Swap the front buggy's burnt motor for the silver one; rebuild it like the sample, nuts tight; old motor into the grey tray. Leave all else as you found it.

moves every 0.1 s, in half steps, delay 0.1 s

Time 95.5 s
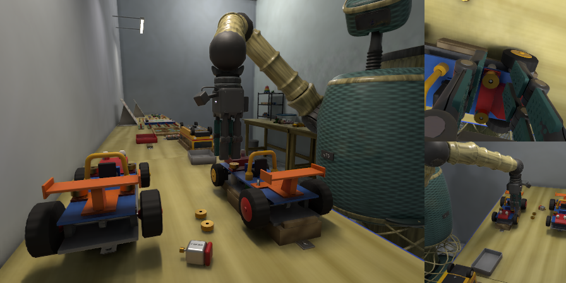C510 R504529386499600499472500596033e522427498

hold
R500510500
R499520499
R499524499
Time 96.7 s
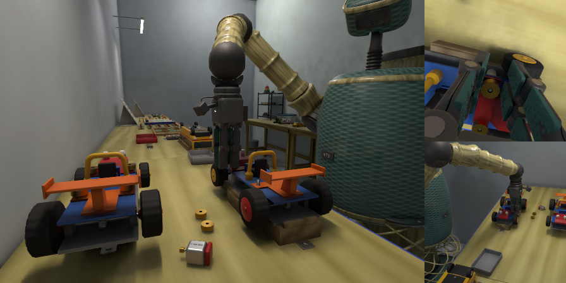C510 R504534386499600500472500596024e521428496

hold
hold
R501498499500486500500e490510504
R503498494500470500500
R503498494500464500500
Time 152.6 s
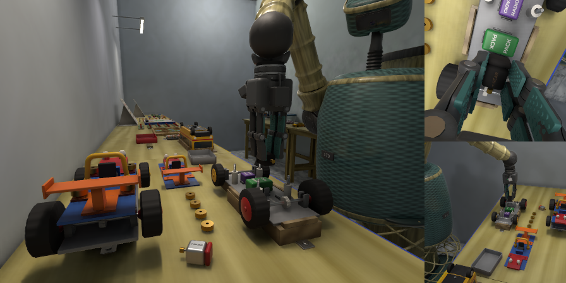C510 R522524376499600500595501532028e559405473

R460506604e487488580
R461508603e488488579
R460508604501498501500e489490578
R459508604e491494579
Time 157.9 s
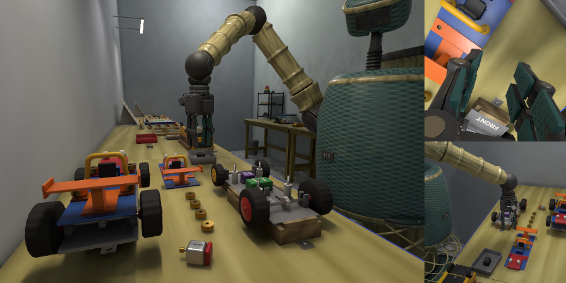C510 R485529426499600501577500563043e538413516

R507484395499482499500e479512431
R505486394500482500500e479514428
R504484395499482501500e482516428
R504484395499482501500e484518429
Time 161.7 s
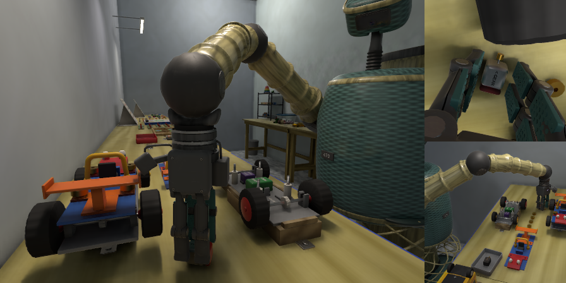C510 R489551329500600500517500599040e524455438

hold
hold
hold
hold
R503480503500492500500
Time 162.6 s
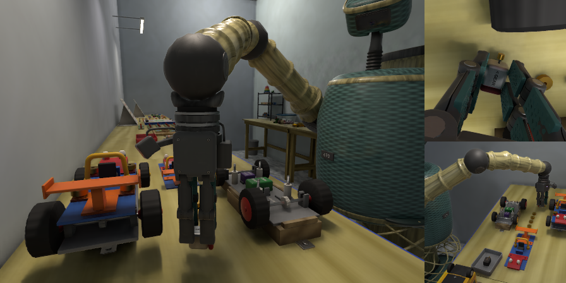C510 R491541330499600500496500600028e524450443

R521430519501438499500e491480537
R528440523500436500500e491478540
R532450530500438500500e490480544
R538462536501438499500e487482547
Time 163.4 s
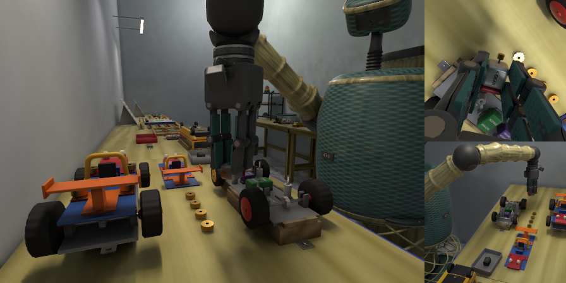C510 R505522342499600500420499559028e520442460

R558500553501438499500e480498554
R559500554501438499500e480502551
R558502553501438499500e480506548
R552510547501438499500e478514541
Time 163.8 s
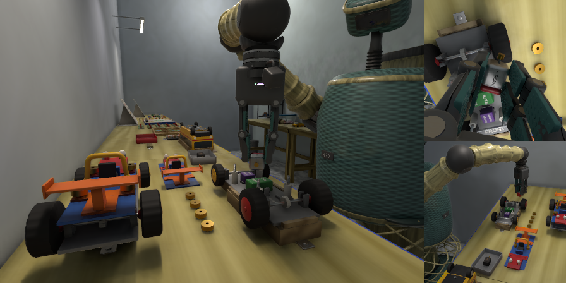C510 R520522355499600499400499510028e515441475

R544522539501440499500e476522529
R525538523501454499500e476528513
R511550509501472499500e479530498
R501548501500488500500e485526493
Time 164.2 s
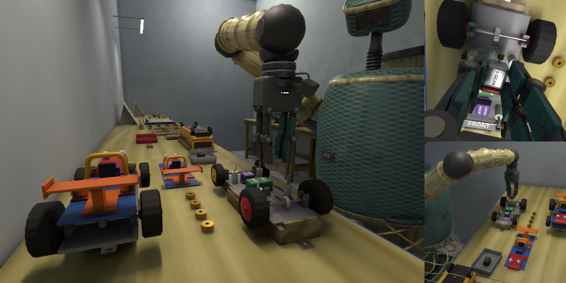C510 R527526362499600500404499473028e511444479

R500538500500496500500
R500522500
hold
hold
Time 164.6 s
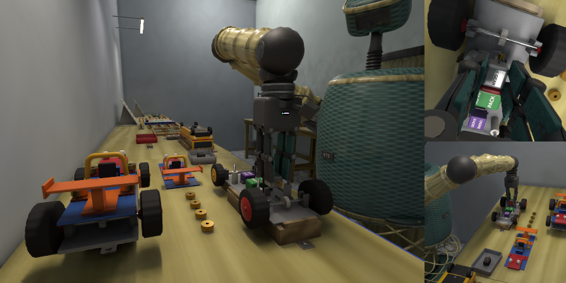C510 R527534362499600500405499468028e509448478

hold
R500502500
R500506500
R501508499
R501510499
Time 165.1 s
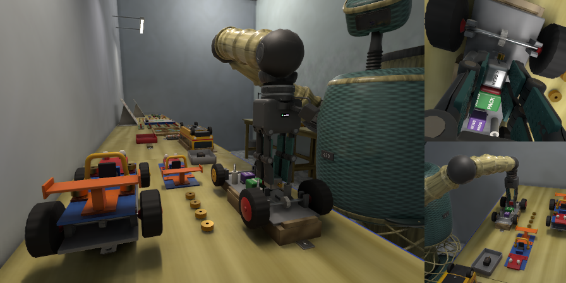C510 R527535362499600500405499468028e509449478

R500510500
R500510500
R501510501
R503510500
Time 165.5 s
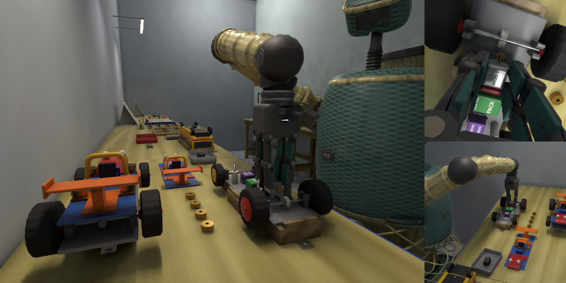C510 R527538362499600500405499468028e508449477

R500510500
R499510499
R500510500
R500508500
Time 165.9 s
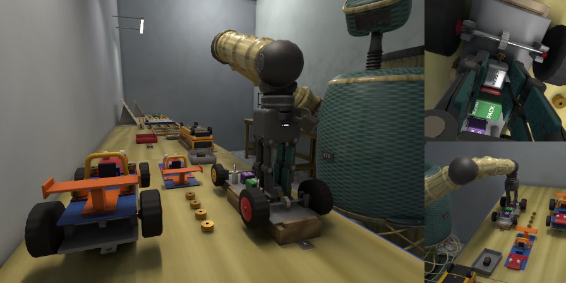C510 R527540362499600500405500468028e508450477

R500508500e496508499
R500510500e494510497
R500508500
hold
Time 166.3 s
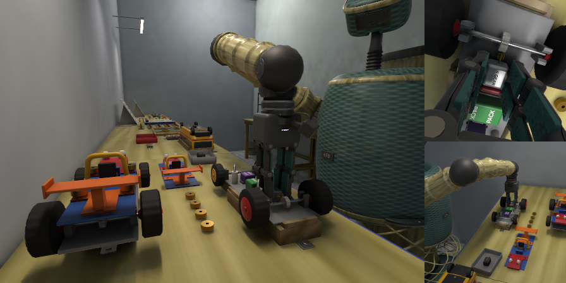C510 R527542362499600500405499468028e507451476

hold
R500502500500500500510
R500502500500500500505
hold
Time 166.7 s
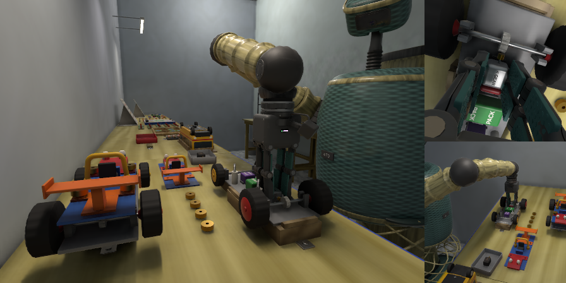C510 R527543362499600500405499468033e507452476

hold
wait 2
R500486500
R500470500
R500460500
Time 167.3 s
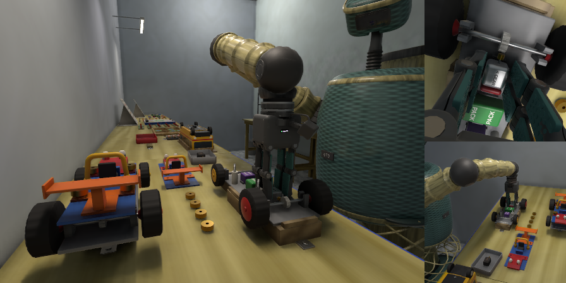C510 R527541362499600500405499468033e508450477

R500460500500500500508e507488507
R501462501e506490509
R500462506500500500525e506488511
R499462510e506484514
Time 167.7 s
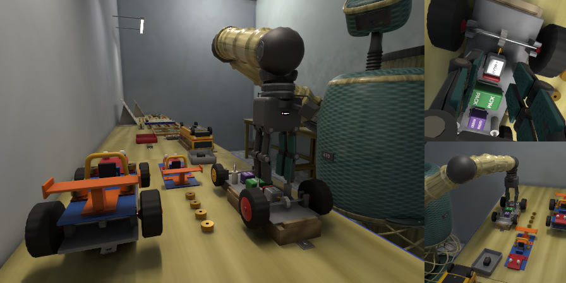C510 R527533362500600500405499468041e509448478

R496462513500500500534e504486518
R494464514e504486518
R494464514500500500528e505486520
R496468513e506488517
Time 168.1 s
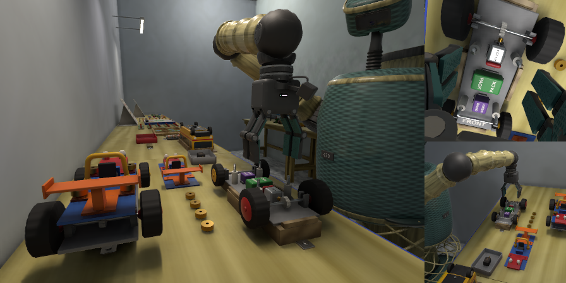C510 R526525365499600500405499468087e510445482

R497472511e504492513
R499484507
hold
R501500499
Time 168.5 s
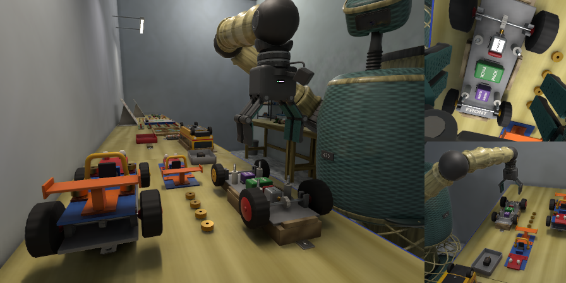C510 R526519367499600499405499468103e511443486

hold
R499500501
R489502511
R477504525
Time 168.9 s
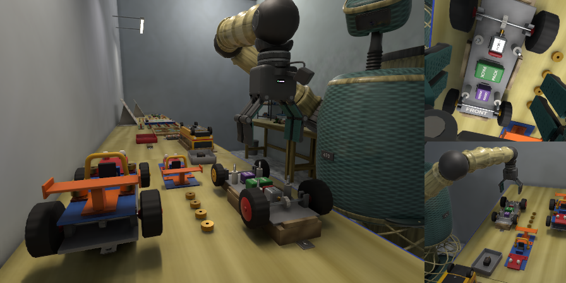C510 R525519368499600500405499468103e511443487

R460508545
R446510562e481516563
R436512572e478522572
R430514574e481520578
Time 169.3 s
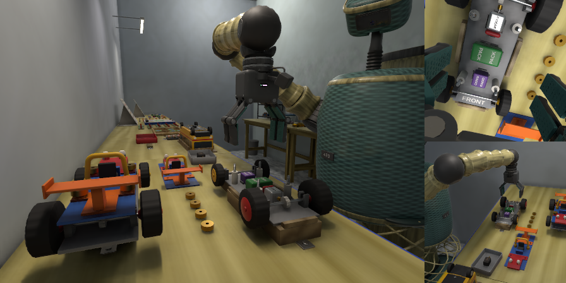C510 R518521376499600500405499468103e508444495

R431514576e485520576
R430514577e488522576
R429514579e492522575
R430514577e494522573
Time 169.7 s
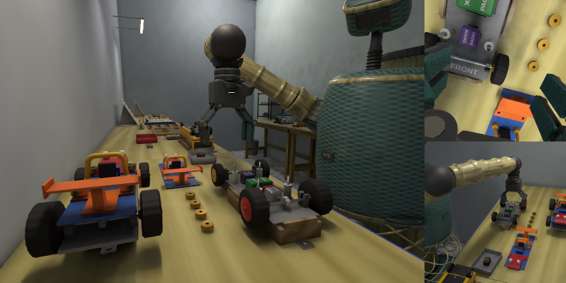C510 R502524393499600499405499468103e505449513

R430514577e497524571
R430514577e498524569
R430514577e499524565
R430512577e502524565
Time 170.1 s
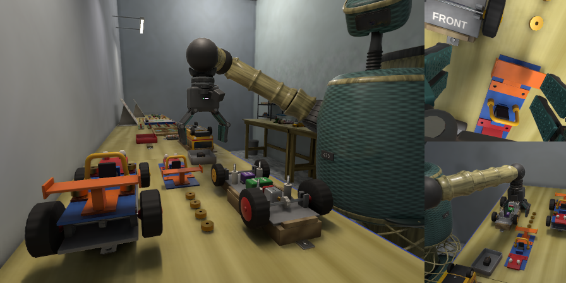C510 R485528412500600499405499468103e504456533

R430514577e504526561
R431516576501502501500e504526555
R436524569e502526548
R446534559e501528541
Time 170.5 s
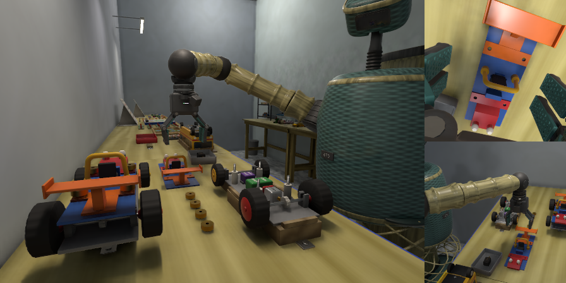C510 R470531429499600500405499468103e504462546

R466540536e497524523
R484538515e496518510
R499520501
R501506499
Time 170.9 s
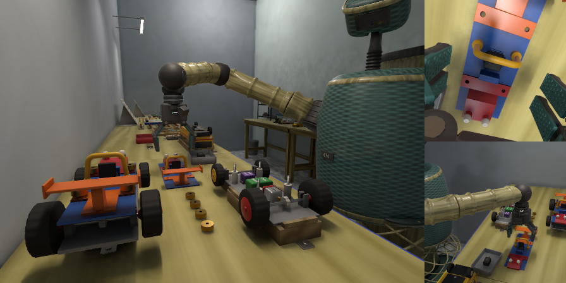C510 R463539436499600500405499469103e504466549

hold
hold
R501522499
R501542499
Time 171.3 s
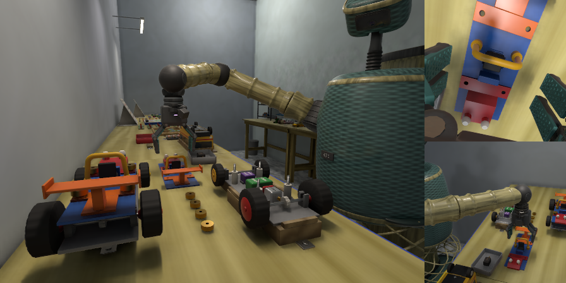C510 R463540436499600500405499469103e503467549

R501556499e487526498
R501556499
R501548499
R500536500
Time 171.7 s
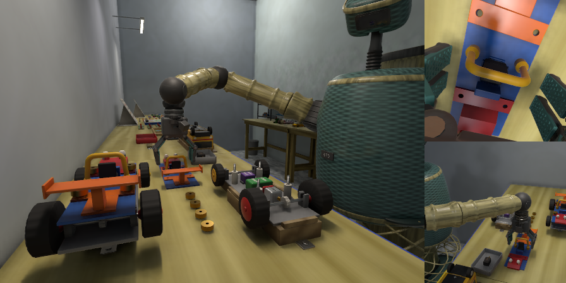C510 R463550436499600500405499469103e501471548

R500530500
R500526500
R501516499
hold
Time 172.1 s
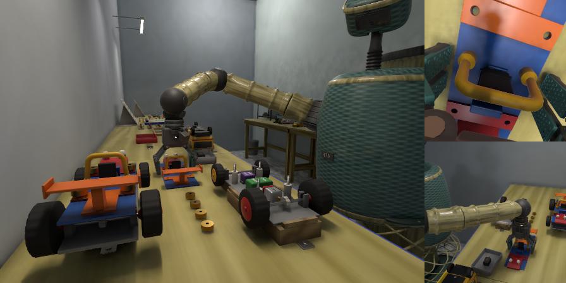C510 R463558436499600500405499469103e500473548

hold
R500500500500500500497
hold
R500500500500500500496
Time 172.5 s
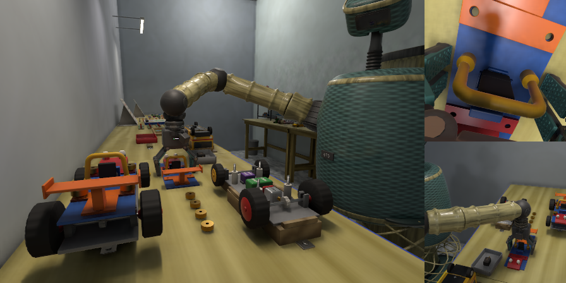C510 R463558436499600500405499468100e500473548

hold
hold
R500500500500500500496
hold
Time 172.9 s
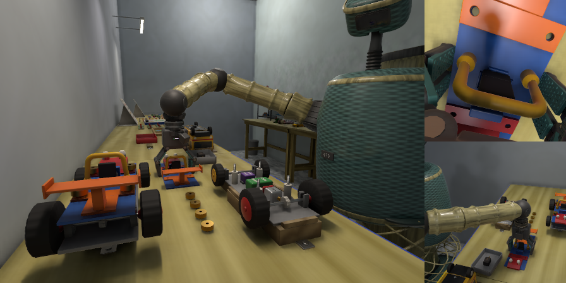C510 R463558436499600500405499468096e500473548

hold
hold
R500500497500500500490
hold
hold
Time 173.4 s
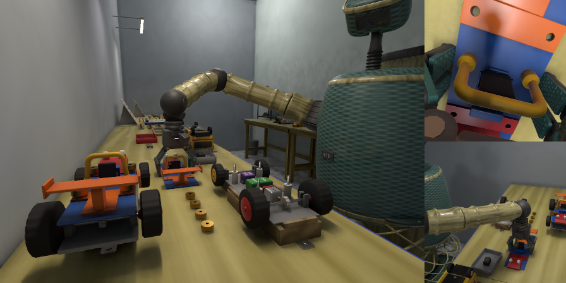C510 R463558436499600500405499468096e500473548

hold
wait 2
R500484500e501500504
R501464501e506492506
R501438501e511478506
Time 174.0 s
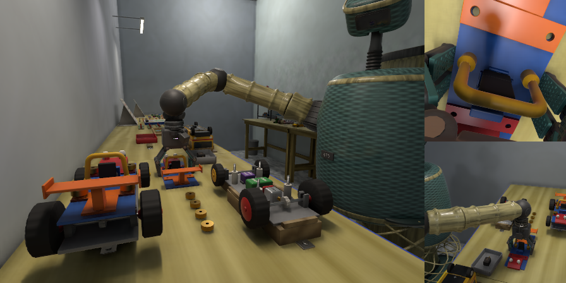C510 R463557436499600500405500468096e500473548

R501418499e514468503
R500408497e517462503
R504406496e517460497
R513408487e517458492
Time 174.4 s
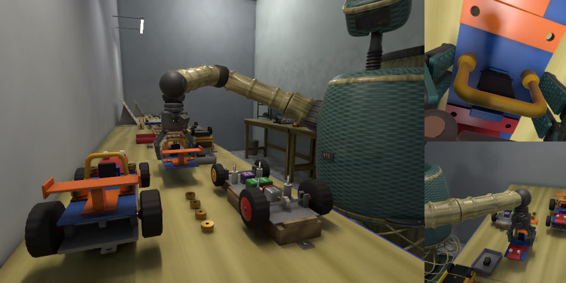C510 R463541436499600500405499468096e503467549

R524414476e514460483
R540428461e510462473
R553448448e506466463
R560466438e500470455
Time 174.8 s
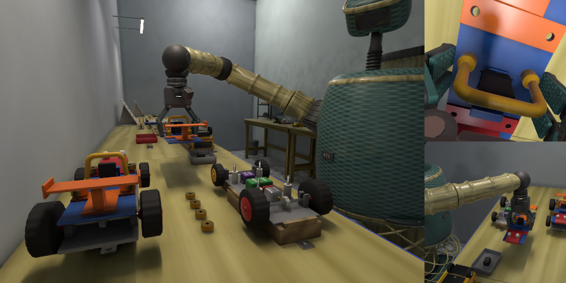C510 R470522430499600500405499469096e506456543

R564482434e499474450
R566488433e499476448
R568490433e500478446
R567490434e502478445
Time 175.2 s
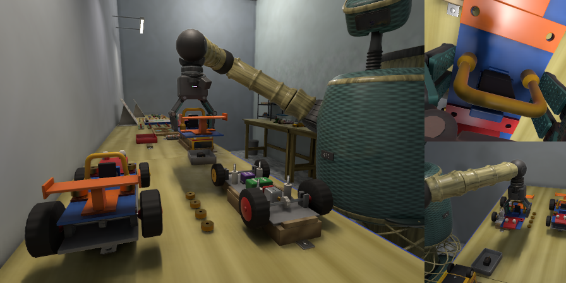C510 R482518417499600500405499469096e506452535

R567490434e502478442
R567488434e503478441
R567490434e506478438
R566490433e508478434
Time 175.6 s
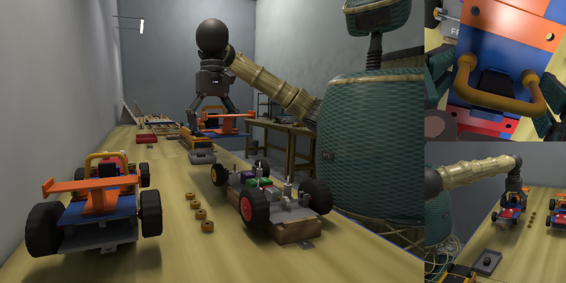C510 R499516401499600500405499469096e507446518

R567490431e508480434
R567494434e509482435
R566506436e509488432
R560528441e503498435
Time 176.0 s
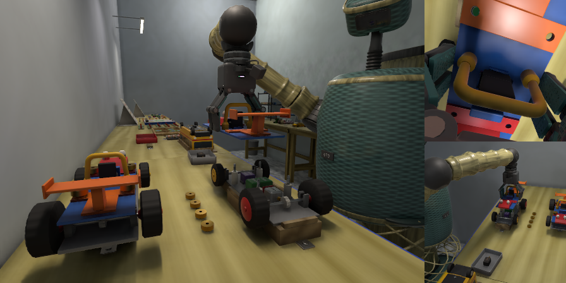C510 R513515386499600500405499469096e509442503

R548550452e498508443
R531568469e490518459
R516572485e486526472
R504558496e486522486
